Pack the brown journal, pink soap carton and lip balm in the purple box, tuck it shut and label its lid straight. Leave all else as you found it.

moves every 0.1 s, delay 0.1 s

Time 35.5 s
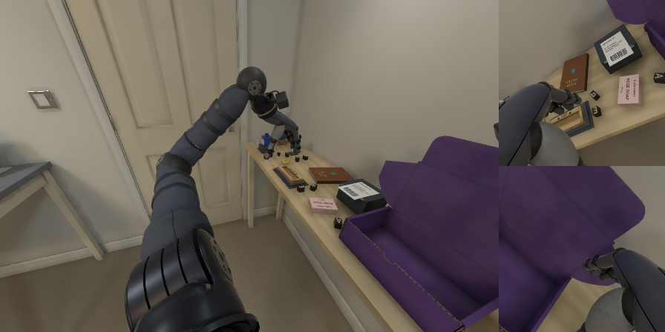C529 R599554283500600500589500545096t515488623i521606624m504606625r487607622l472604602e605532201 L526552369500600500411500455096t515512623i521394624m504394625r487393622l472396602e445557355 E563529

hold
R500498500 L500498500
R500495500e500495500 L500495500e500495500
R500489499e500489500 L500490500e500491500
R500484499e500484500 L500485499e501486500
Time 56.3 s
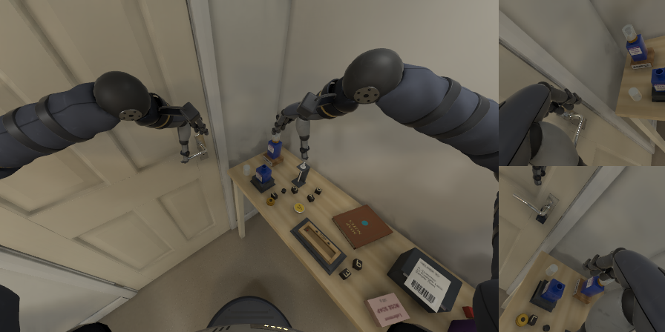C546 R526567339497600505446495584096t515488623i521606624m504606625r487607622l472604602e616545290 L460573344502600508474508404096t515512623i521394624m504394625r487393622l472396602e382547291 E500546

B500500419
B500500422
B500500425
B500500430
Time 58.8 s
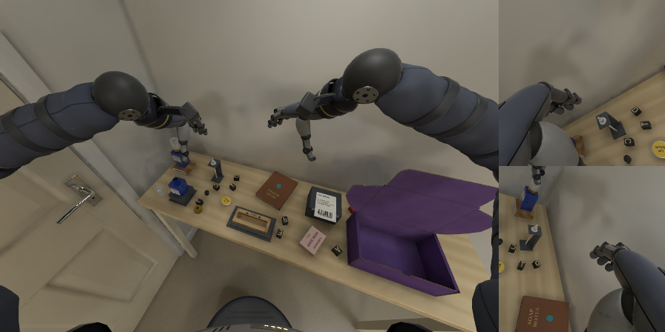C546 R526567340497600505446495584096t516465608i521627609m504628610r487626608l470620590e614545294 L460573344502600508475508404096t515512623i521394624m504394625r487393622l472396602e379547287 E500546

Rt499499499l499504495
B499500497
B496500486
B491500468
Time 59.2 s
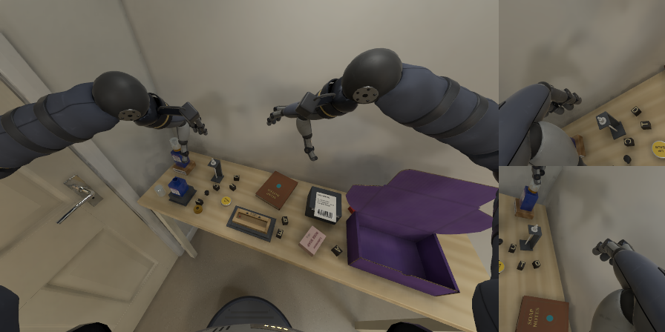C546 R526567339497600505446495584096t516464606i521630607m504630608r487631604l469624585e614545293 L460574344502600508475508404096t515512623i521394624m504394625r487393622l472396602e380547286 E500546

R502499498 L502499499 B487501451
R504499497 L504498498 B485501443
B485501444
B487501455
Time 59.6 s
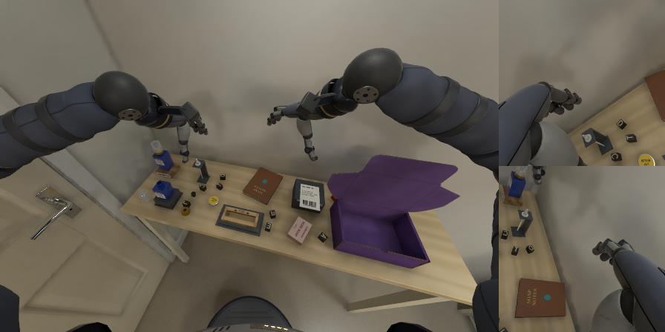C546 R526567340497600505446494584096t516464606i521630607m504630608r487631604l469624585e613545294 L460573345502600508475508404096t515512623i521394624m504394625r487393622l472396602e379547287 E500546

B492500471
L496501501
R495501502 L495502501
R497501502
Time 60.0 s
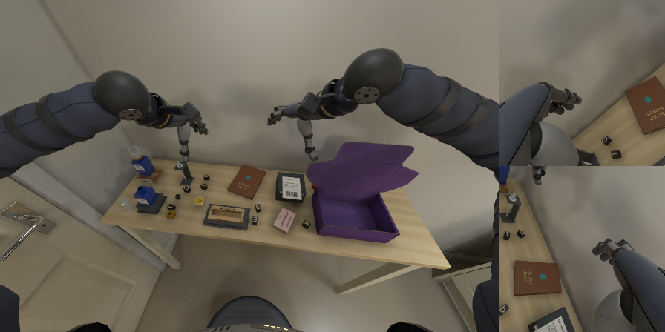C546 R526567340497600505446494584096t516464606i521630607m504630608r487631604l469624585e614545294 L460573345502600508475509404096t515512623i521394624m504394625r487393622l472396602e379547287 E500546

L500500500
R502499499
hold
hold
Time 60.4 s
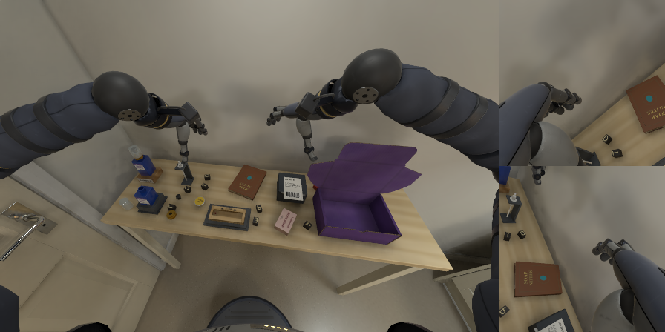C546 R526567340497600505446495584096t516464606i521630607m504630608r487631604l469624585e614545294 L460573344502600508475509404096t515512623i521394624m504394625r487393622l472396602e379547287 E500546

hold
R491519511500495500500t499502502i500497502m500497502r500497503l501499501 L494519502499498500500t500498501i500502501m500502500r500503500l500502501
R484537522499491499500t499503502i500498501m500498501 L490538503498496500500t500490501i500510501m500511500r500511500l500508504
R481547527499489499500t500510507i500494504m500496502 L488548505498495500500t500489501i500511501m500512500r500512500l500508504
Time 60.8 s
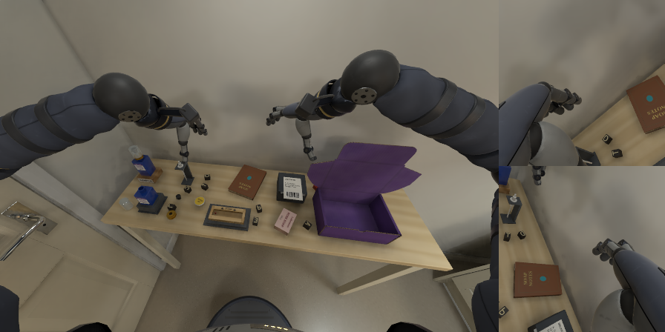C546 R523572343497600504443495582096t515464607i521628608m504629609r487630606l470623586e611549297 L458579345502600507477508403096t515511623i521396625m504395625r487395622l472397603e378551286 E500546

R480546528499489499500t500502501i500500501m500499500 L487548506498495500500t500487500i500513500m500512500r500512500
R480546526500488499500t500509506i500496503m500497502 L488547504498495500500t500497500i500501500m500501500r500505500l501505502
R480546525500488500500t500499499i500501499m500500501e481520513 L489546503499495500500t500487501i500506501m500504500r500506500l501506503e495515492
R481546525500489500500t500497498 L489545503499495500500t500496500i500503500m500503500r500503500
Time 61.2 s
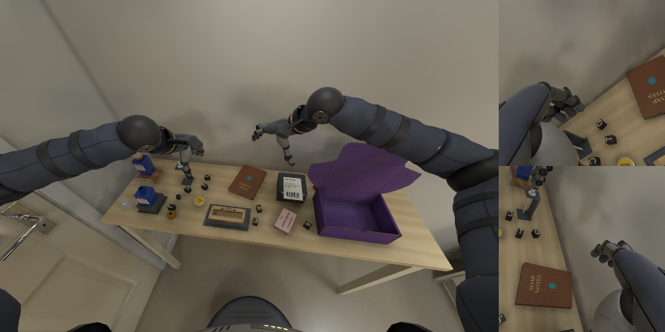C546 R514594355498600502428497569096t515472613i521625611m504626611r487628607l471621588e604559302 L453601347501600504485504401076t515498625i521407626m504406625r488408622l472407607e376559282 E500546

R481546526500489500500i500502499 L488545504498495501500t500496500i500503500m500505500r500504500
R480546526500489500500 L488546505498495500500i500501499m500504500l500502501
R480546527500489499500 L488547505498495500500t500490500i500504500m500503500
R480546526500489499500 L488546504498495500500t501474497i500512500m500506499
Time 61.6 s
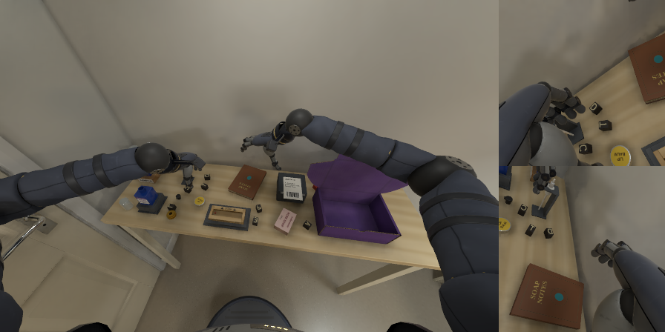C546 R507611365499600501419499558096t515467609i521627610m504627611r487628607l471621588e592568307 L448619348501600502491502400067t515493625i521411625m504411625r488412622l473410609e376566280 E500546

R480545526500488500500 L489543503499496500500t500502500i500501500m500501500e503513499
R480545526500488500500 L493527502500497500500
R482542525500490500500 L498509500500499500500
R488527515500494500500
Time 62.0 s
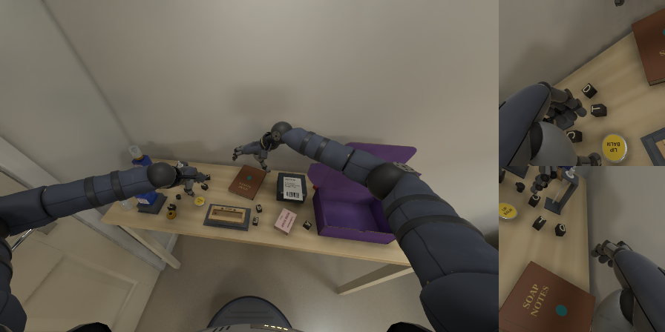C546 R499631376500600499410500544096t515467609i521627610m504627611r487628607l471622588e574577311 L444633349501600500497500400062t515490625i521414626m504413625r488412622l473411609e377570280 E500546

R496509505
R500500500
R501499499501500500500
hold
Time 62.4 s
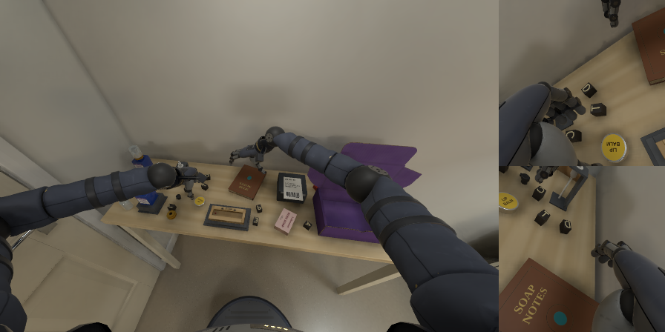C546 R496635379500600500409500541096t515467609i521627610m504627611r487628607l470622588e571578312 L444633349500600500496500400066t515494625i521413625m504413625r488412622l473411609e377570280 E500546

hold
L499500501
R500500500
hold
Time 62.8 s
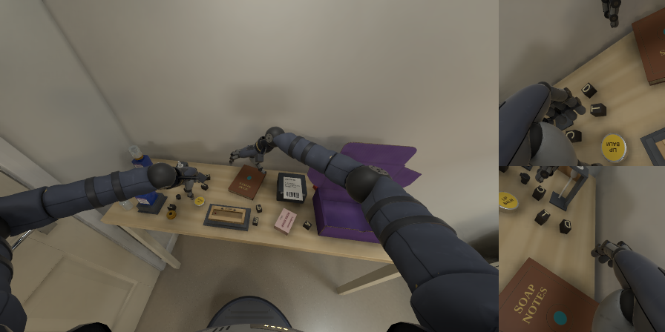C546 R497635378500600500409500541096t515467609i521627610m504627611r487628607l470622587e571578312 L444633349501600500496500400066t515494625i521413625m504413625r488412622l473411609e377570280 E500546

hold
hold
R500516500 L500517500
R501533499 L500533500
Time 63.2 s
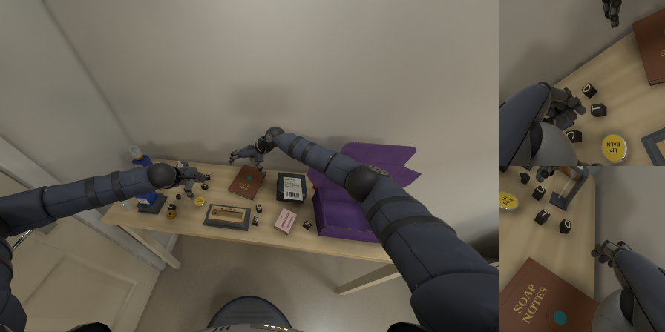C546 R497636379500600500409500541096t515467609i521627610m504627611r487628607l470622587e570580311 L444633350501600500496500400066t515494625i521413625m504413625r488412622l473411609e377571280 E500546

R501540499e491516495 L501539499
R501536500e490513496 L501536500
R500530499 L500531500
R501525499 L500525499
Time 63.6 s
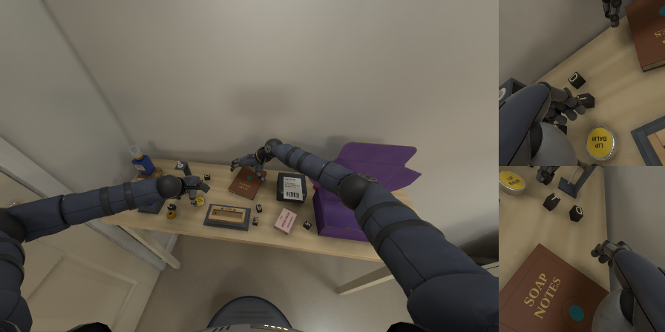C546 R497652378500600499409500540096t515467609i521627610m504627611r487628607l470622587e566586309 L444649349500600500496500400066t515494625i521413625m504413625r488412622l473411609e380578280 E500546

R500519499 L500519499
R500513500 L500514499
R500507500 L501507500
hold
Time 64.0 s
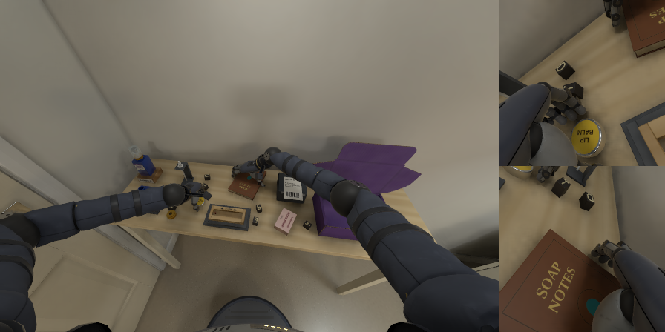C546 R497659378500600500409500540096t515467609i521627610m504627611r487628607l470622587e563589308 L444657349500600500496500400066t515494625i521413625m504413625r488412622l473411609e381581280 E500546

hold
Rt500499499i500496503m500496503r500495504l501495505 Lt500497500i500504500m500504500r500504500l500503500
Ri500488509m500488509r500487509l501488511 Lt500489500i500512500m500512500r500512500l500511500
Rt500499500m500488509r500487509l501488510 Li500512500r500512500
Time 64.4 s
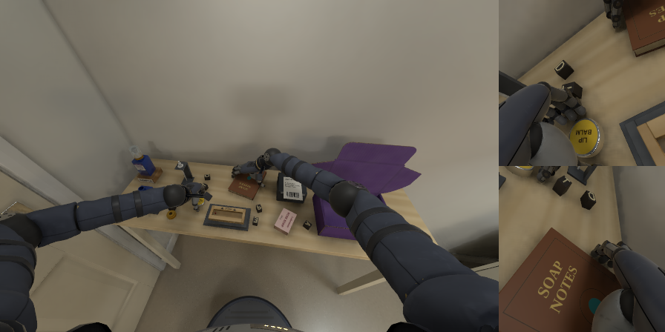C546 R497659378500600500409500540096t515466608i521623613m504623614r487623611l472616594e563589308 L444657349500600500496500400060t515492625i521417625m504416625r488416622l473415610e381581280 E500546

Rt500499500i500489508m500488508r500488508l500489508 Lt500489500i500512500m500512500r500512500l500510500
Ri500497503m500487508r500489507l500494504 Lt500490500i500512500m500512500r500512500l500511500
Rt500504503i500498501m500496501r500497502l500503498 Lt500490500i500505500m500507500r500505500l500510500
Rt501514509i500493502m500495500 Lt500495499i500503499m500500499r500504500l500505500
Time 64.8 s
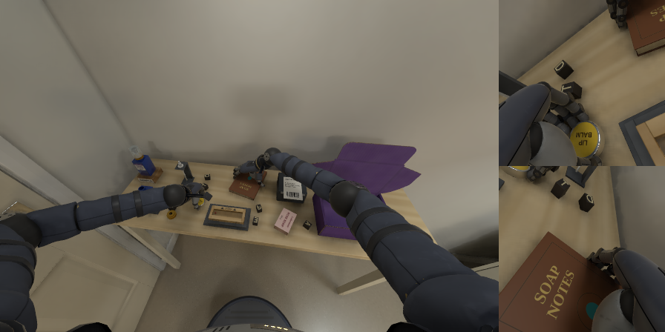C546 R496658379499600501409499540096t515466609i521614620m504616622r487611620l472603603e563589309 L445657350501600500496500400043t515486625i521428626m504429626r488431622l473430609e381581281 E500546

Rt501527514i499484505m500489501r500495501l499503498 Lt501481496i500508497m500502498
Rt500522510i500487504m500491502r500495501 Lt503469492i499515496m500506497
Rt498513505i500484506r500492503 Lt503466490i499518495m500509497
Rt497512504i500481506m500491503 Lt503466490i499521495m501512497r500502500l500501500
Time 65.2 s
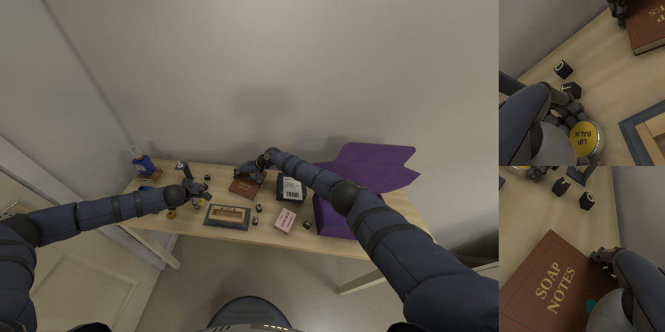C546 R497658379500600500408500540096t517476617i521616618m504615620r487614618l472604603e563589309 L444657349501600500496500400040t515482624i521427625m503427625r488432622l473430610e381581281 E500546

Rt495512504r501491503 Lm501513497r500503500l500503500
Ri500479507r501490503
L499498501i499522494
Rt495513505i500478507m501490503r501489503 L499493501
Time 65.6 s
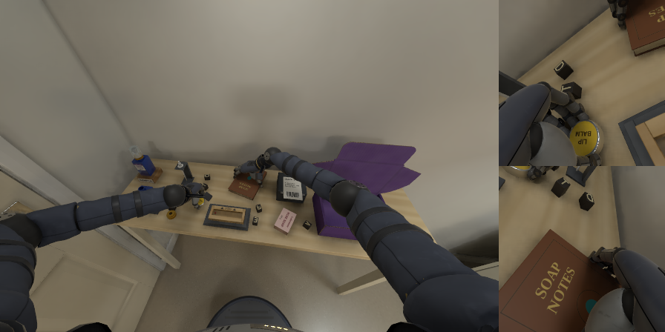C546 R497658379500600500409500540096t517475617i521616619m504614620r487614618l472604603e563589309 L444656349500600500496500400040t515482624i521428626m504427626r488435622l472433610e381581280 E500546

L500481501
Rt494514505i500477507m501489503 L500470501e494484501
R500503499 L500464501e493481501
R501502499t494516505i500476506r501490503 L500463501e494483500
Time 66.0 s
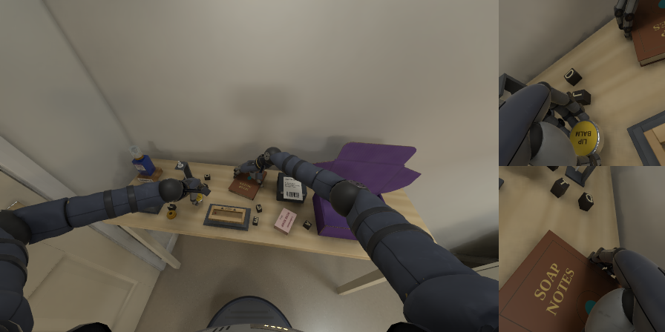C546 R497658379500600500409500541096t516473616i521614619m504613621r488613618l472604603e563589309 L444645349501600500496500400040t515482624i521428626m504427626r488435622l472433610e379575280 E500546

R500499498 L500463500e495483500
R500495497 L500466500
R500490497t493515504m500489502r501489503 L501479500
R500484497 L500492499
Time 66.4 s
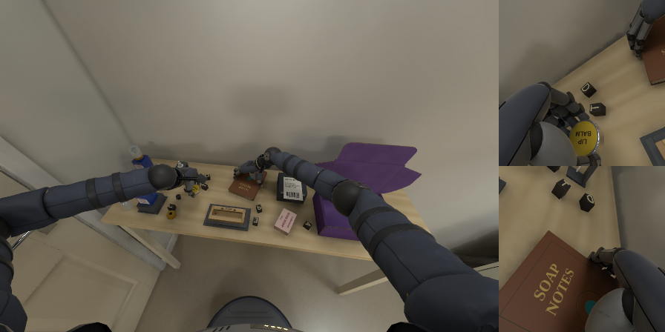C546 R497656377500600500409500541096t516474616i522614619m504613621r488613618l472604602e565588308 L445632349501600500496500400040t515482624i521428626m504427626r488435622l472433610e377569280 E500546

R499477493
R498470489t494515505i499476507r500488504 L500500500
R499467488
R499468488e518484503
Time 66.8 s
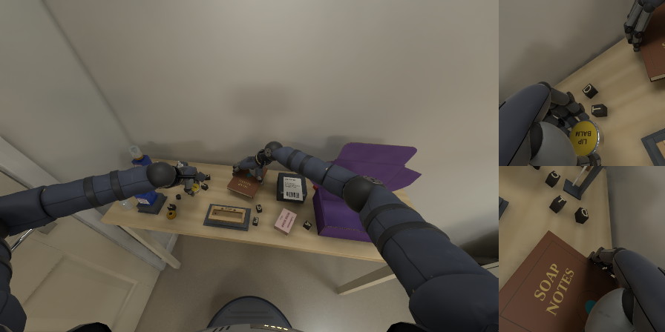C546 R496645374500600500409500541096t516474616i521614619m504613621r488613619l472604602e573583309 L444632349501600500496500400040t515482624i521428626m504427626r488435622l472433610e377569280 E500546

R499469488i500475507r501486504e515483503
R498471489e513485502
R499482493
R500493497
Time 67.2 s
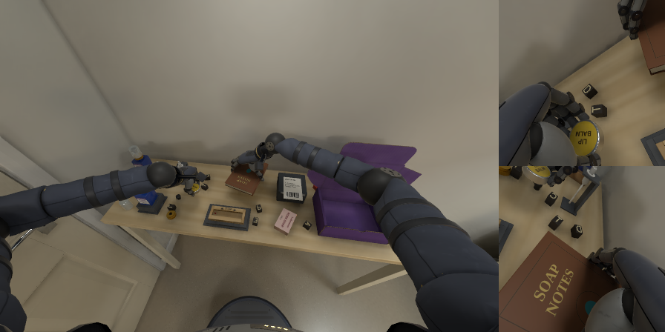C546 R496634370500600500409500541096t516474616i522614620m504613621r488612619l472604602e578578310 L444632349501600500496500400040t515482624i521428626m504427626r488435622l472433610e377569280 E500546

hold
hold
hold
hold
L500499499
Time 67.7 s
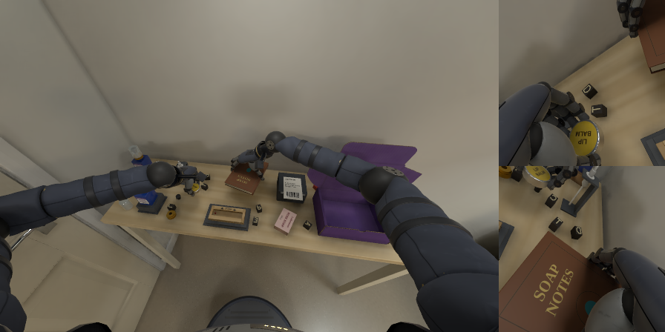C546 R496634369500600500409500541096t516474616i522614620m504613621r488612619l472604602e578577310 L444632349501600500496500400040t515482624i521428626m504427626r488435622l472433610e377569280 E500546

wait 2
L500500499
Rt495516505m501489502r501486504
hold
R503497494500504500500 L501494494503503500500
R508493485500512500500 L502483484507509499500
R513490478500518500500 L502475475510514498500
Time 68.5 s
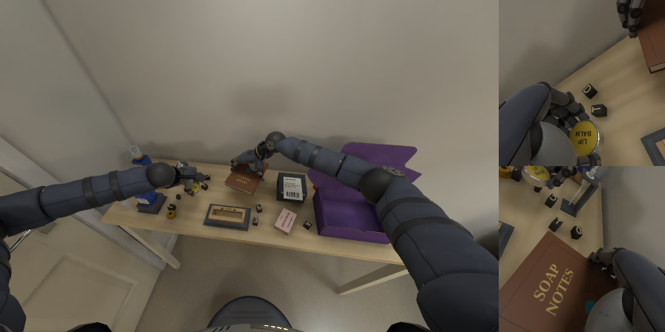C546 R497633367500600499410500545096t516474616i522614620m504613621r488612619l472604602e582577308 L445630347501600503493503400040t515482624i521428626m504427626r488435622l472433610e374568276 E500546

R514489475500519500500 L502472472512515497500
R514489475500519500500 L502473473512515497500
R514490477500519500500 L501475475511515497500
R514491478500519500500 L500481481508512498500
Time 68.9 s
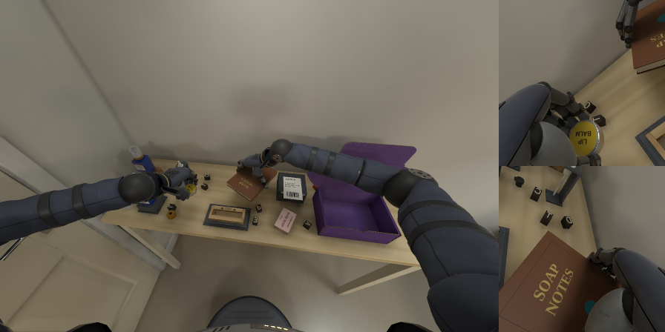C546 R503629358500600500426500568096t516474616i522614620m504613621r488612619l472604602e593575305 L446618337507598519472520406040t515482624i521428626m504427626r488435622l472433610e366563262 E500546

R514491477499519500500 L500490491504506499500
R514490476499520500500
R514490477500520500500 L501500500
R513491477500519500500
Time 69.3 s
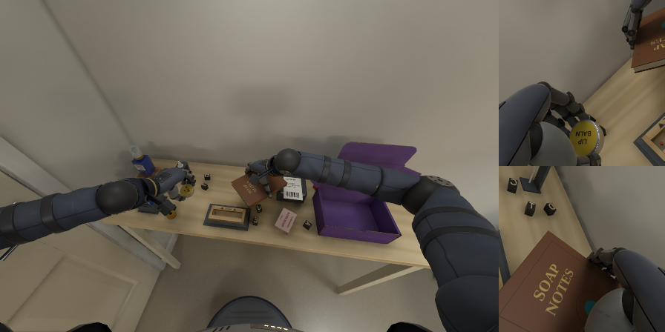C546 R509625348499600500449499586096t516474616i522614620m504613621r488612619l472605602e599577301 L446615334510597524465526410040t515482624i521428626m504427626r488435622l472433610e365561258 E500546

R513491477499519499500
R513490476499519499500 Lm501514496
R514490476499519499500e501499499
R514491476499519500500e501499499 L500500500
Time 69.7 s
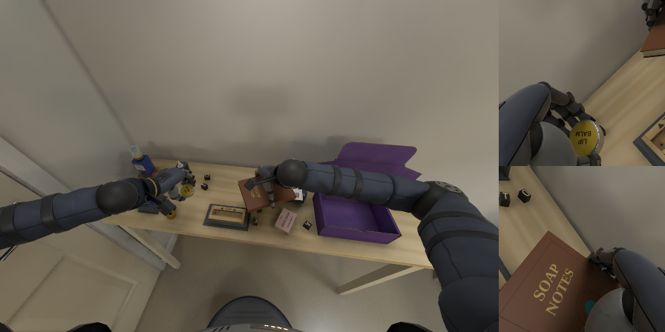C546 R515621338499600501475499597096t516474616i522614620m504613621r488612619l472605602e601578299 L446615334510597524465526410040t515482624i521428626m504427626r488435622l472433610e365561258 E500546

R514492477499519500500t495516505i499474506e499501500
R511494482499514499500
R505497491499507499500
R501499497
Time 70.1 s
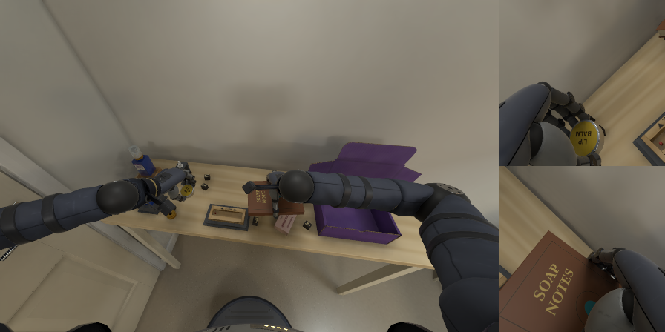C546 R520618330499600501498499600096t517474616i522613620m504613621r488612619l472605602e601578299 L446615334510597524465526410040t515482624i522428626m504427626r488435622l472433610e365561258 E500546

hold
hold
B500500502
B500500507
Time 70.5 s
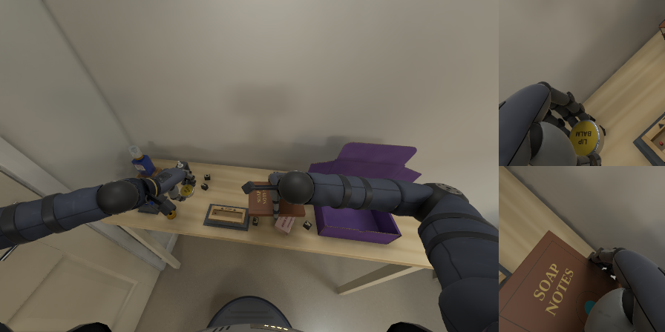C546 R520619330500600500499500600096t517474616i521613620m504613621r488612619l472605602e601578299 L446615334510597524465526410040t515482624i522428626m504427626r488435622l472433610e365561257 E500546

B500500515
B500500524
R498499500 B500500532
L498500499 B500500540
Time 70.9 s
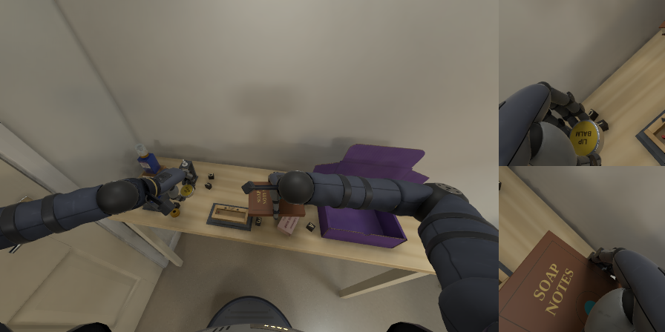C546 R520619330500600500499500600096t517474616i521613620m504613621r488612619l472605602e600579300 L446615334510597524465526410040t515482624i522428626m504427626r488435622l472433610e364561256 E500546

B500500546
B500500553
B500500559
B500500565
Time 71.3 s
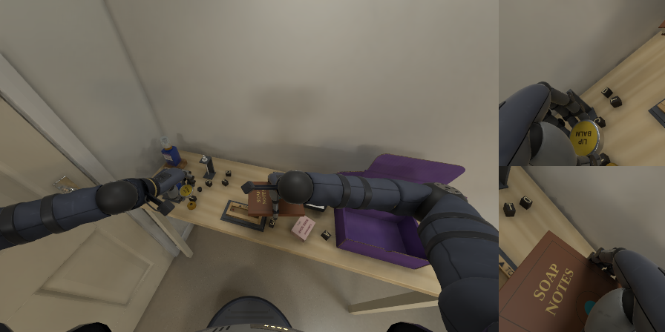C546 R520619330500600500499500600096t517474616i521613620m504613621r488612619l472605602e599579301 L446615334510597524465526410040t515482624i522428626m504427626r488435622l472433610e364561254 E500546

B500500569
B500500574
R499498499 B501500578
L499499499 B501500581
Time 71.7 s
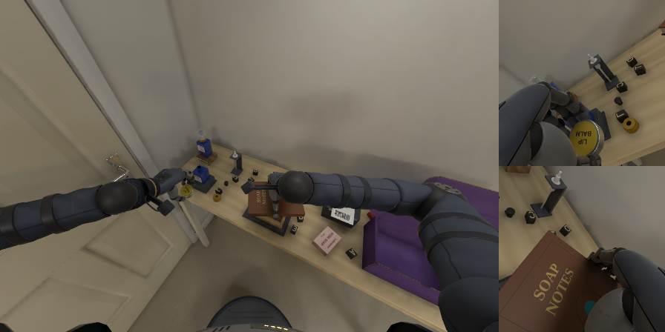C546 R520619330500600500499500600096t517474616i521613620m504613621r488612619l472605602e598579302 L446615334510597524465526410040t515482624i522428626m504427626r488435622l472433610e363561253 E500546

R499499500 B500500583
B500500584
B500500585
B500500585
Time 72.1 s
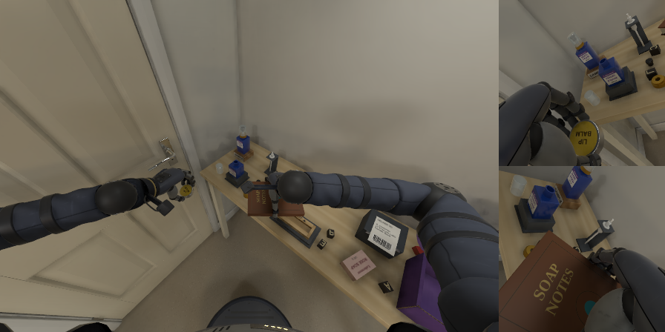C546 R519619330500600500499500600096t517474616i521613620m504613621r488612619l472605602e601579299 L445615334510597524465526410040t515482624i522428626m504427626r488435622l472433610e365561257 E500546

B500500584
B501500582
B501500579
B500500576
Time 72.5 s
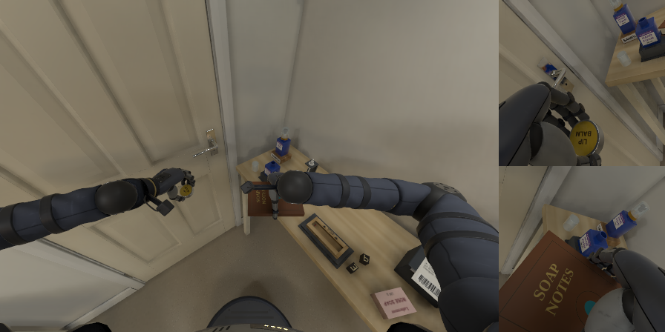C546 R519619330500600500499500600096t517474616i521613620m504613621r488612619l472605602e598579302 L445615334510597524465526410040t515482624i522428626m504427626r488435622l472433610e364561253 E500546

Lt504467491m501514495 B500500572
B500500567
L501500499 B500500561
R501499500 B500500555
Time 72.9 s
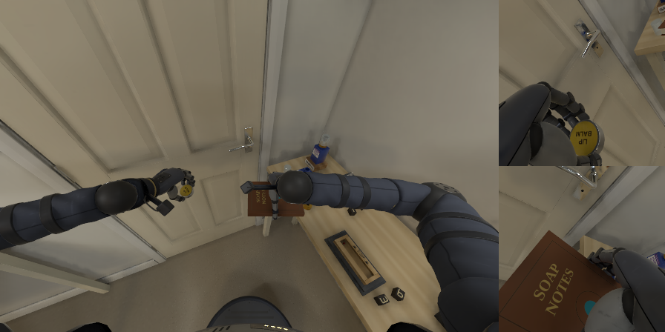C546 R519619330500600500499500600096t517474616i521613620m504613621r488612619l472605602e599579301 L445615334510597524465526410040t516483624i522428626m504428625r488435622l472433610e364561254 E500546

B501500549
B501500542
R501499499 B500500535
L501499500 B500500527
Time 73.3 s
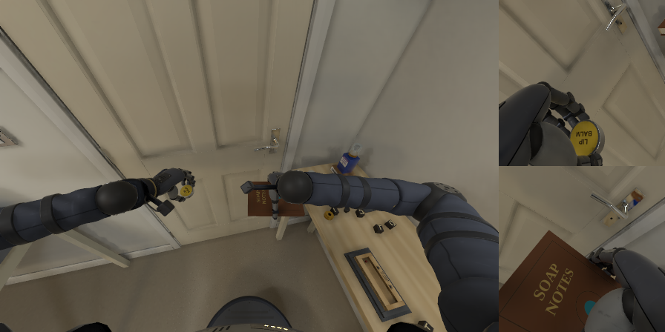C546 R519619330500600500499500600096t517474616i521613620m504613621r488612619l472605602e600579300 L446615333510597524465526410040t516483625i522428626m505428625r488435622l472433610e364561255 E500546

R501499499 B500500519
Rt493517505i500475506m501489503r501487504 B500500511
R502499500 L502500501t501466490 B498500504
B491500499
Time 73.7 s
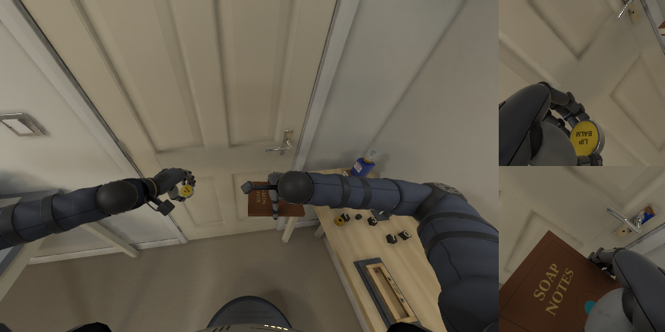C546 R520619330500600500499500600096t517474616i522613620m505613622r488612619l472605602e601579299 L446615334510597524465526410040t516483625i522428626m505428625r488435622l472433610e365561257 E500546

B480500497
Rr500485504 B469500496
B458500494
B449500493
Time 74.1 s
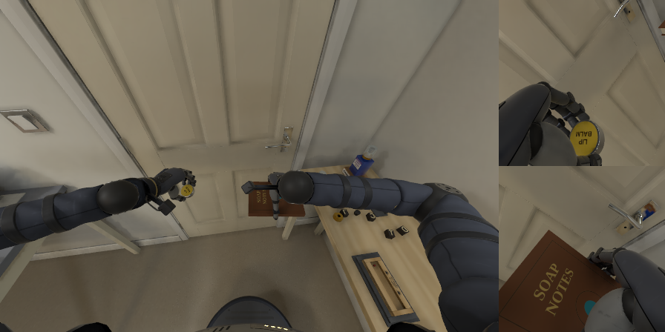C546 R520619329500600500499500600096t517474616i522613620m505613622r488612619l472605602e601578295 L446615333510597523465525410040t515483624i522428626m505428625r488435622l472433610e365561254 E500546

B442500493
B437500493
B434501493
B433501493
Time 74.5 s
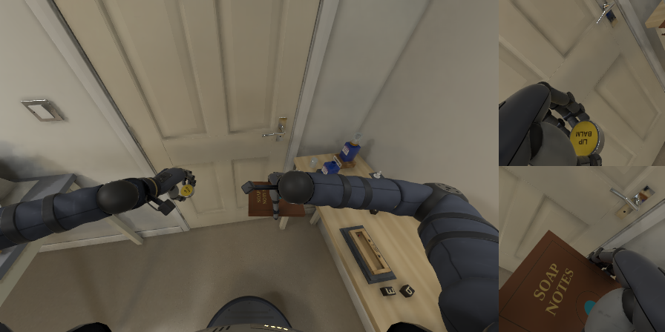C546 R520619330500600500499500600096t517474616i522613620m505613622r488612619l472605602e601578298 L446615334510597524465526410040t515483624i522428626m505428625r488435622l472433610e365561257 E500546

B435500494
B439500496
B446500495
B454500495
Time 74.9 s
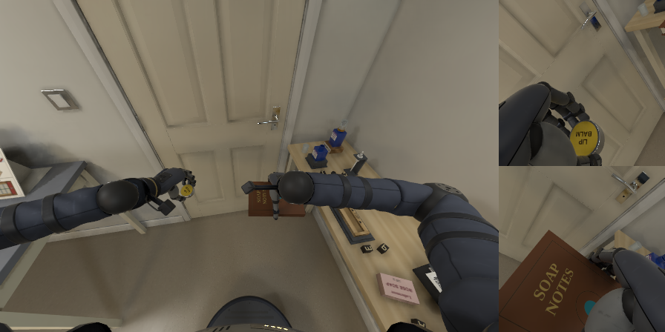C546 R520618330500600500499500600096t517474616i522613620m505613622r488612619l472605602e601579297 L446615334510597524465526410040t515483624i522428626m505428625r488435622l472433610e365561256 E500546

L500501502 B463500496
B474500497
B486500499
B496500499
